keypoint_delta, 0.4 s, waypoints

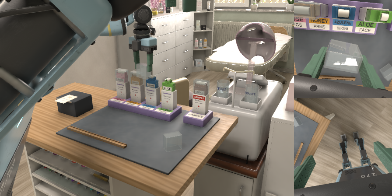R 56 29 528, 0 100 0, 17 0 -99, 110. L -25 309 1116, -1 100 -1, 74 0 -67, 58. Base. Camera 534, -1 37 93, 100 4 0

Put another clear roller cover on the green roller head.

R499499500501499500501500500 L603500512505500514498500491 B500500500
